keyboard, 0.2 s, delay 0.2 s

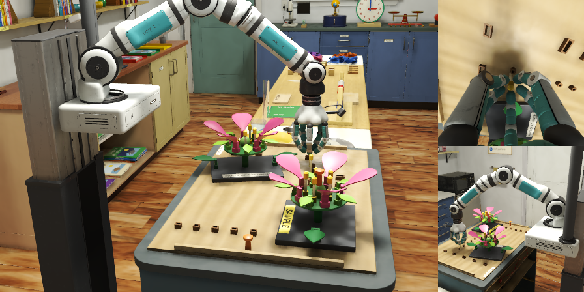R 280 561 1560, 0 100 0, -77 0 -64, 21, tips 0 -19 146, 18 -6 147, 11 15 147, -11 15 147, -18 -6 147. Base. Camera 634, -1 33 94, 100 3 0

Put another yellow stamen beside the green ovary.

> x21 thumb 0 4 0 index -3 1 0 middle -3 -3 0 ring 2 -3 0 little 3 1 0
